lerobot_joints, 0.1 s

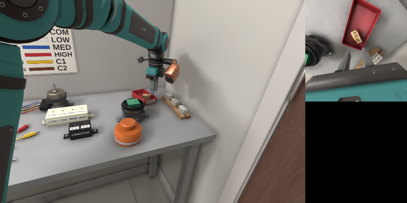R joints 59 18 88 0 74 86, 455 -664 75, 0 0 -100, 57 -82 0, 35. Camera -121 -231 389, 71 -53 -46, -57 -82 7
{"j1.pos": 59.4, "j2.pos": 18.3, "j3.pos": 88.0, "j4.pos": 0.2, "j5.pos": 73.5, "j6.pos": 85.8, "grip.pos": 32}

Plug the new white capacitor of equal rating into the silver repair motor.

{"j1.pos": 63.9, "j2.pos": 17.3, "j3.pos": 88.3, "j4.pos": 0.2, "j5.pos": 74.3, "j6.pos": 99.4, "grip.pos": 35}
